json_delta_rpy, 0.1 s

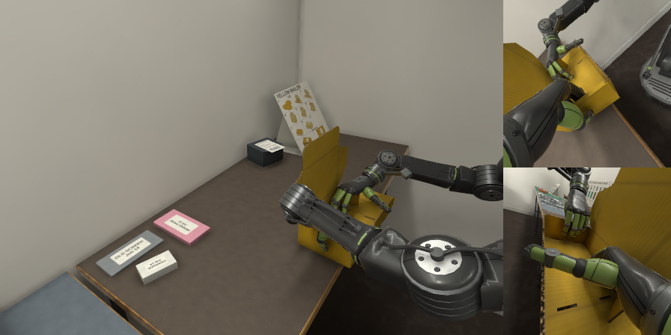R 502 -161 814, 6 47 -88, 68 62 38, 44, tips 117 14 64, 21 66 126, 4 80 125, -13 81 122, -34 58 108. L 531 22 837, -2 -3 -100, 31 95 -4, 3, tips 16 -40 122, 21 -59 124, 4 -58 122, -12 -57 121, -27 -59 109. Base. Camera 422 644 1396, 41 -79 -46, -90 -44 -4

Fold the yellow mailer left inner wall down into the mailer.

{"right": {"grip": 0.48}, "left": {"position": {"x": 0.5, "y": 0.0, "z": -1.8}, "rotation": {"roll": 3.8, "pitch": -1.1, "yaw": -0.2}, "grip": 0.00}}
